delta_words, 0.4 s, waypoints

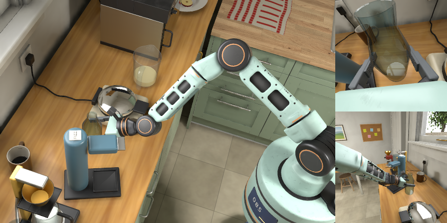R -117 1339 940, -90 41 14, 15 0 99, 71. Camera 1469, 10 78 61, 99 -13 0

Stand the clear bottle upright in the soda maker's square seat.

R right 88 up 7 near 51 ccw 2 close 6
